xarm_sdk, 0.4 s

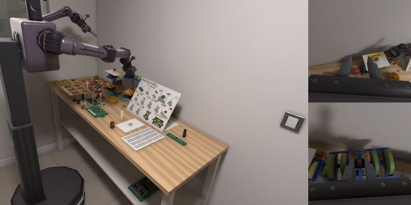R 759 -31 236, 59 17 -79, 28 -96 0, 22. L 619 367 526, 75 -23 -62, -30 -96 0, 37. Base. Camera -278 -1312 721, 66 63 -40, 72 -69 10
right.set_servo_cartesian([759.1, -30.8, 236.5, 179.9, -38.1, 16.6])
right.set_gripper_position(173)
left.set_servo_cartesian([618.7, 366.7, 525.9, 179.7, -51.8, -17.0])
left.set_gripper_position(285)
base.move(0.0, 0.0, 0.0)

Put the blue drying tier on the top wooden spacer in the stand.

right.set_servo_cartesian([759.8, -30.9, 192.1, 179.8, -38.1, 16.6])
right.set_gripper_position(128)
left.set_servo_cartesian([618.8, 366.8, 525.7, 179.7, -51.8, -17.0])
base.move(0.0, 0.1, 0.0)
